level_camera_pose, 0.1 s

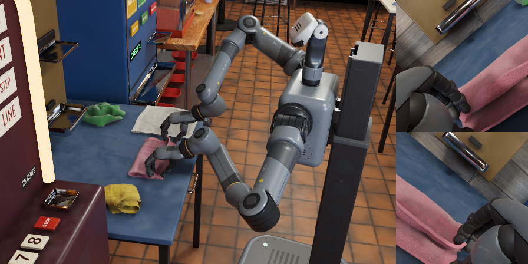R -73 913 1602, -32 95 4, -94 -32 13, 23, tips 17 28 124, 25 67 126, 6 67 125, -15 71 122. L -104 922 1380, -31 95 3, 94 31 -13, 21, tips 16 -31 123, 25 -67 125, 6 -70 125, -15 -70 122. Base. Camera 1705, 2 48 88, 100 -3 0
R482728651468595504406468513023t500500500i500500500m500500500r500500500 L474730595469595503594531487021t500500500i500500500m500500500r500500500 B500500500

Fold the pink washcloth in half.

R482728651468595504406468513047t500489500i501512498m500511499r500505499 L474730595469595503594531487045t500513500i501485499m500494499r500495500
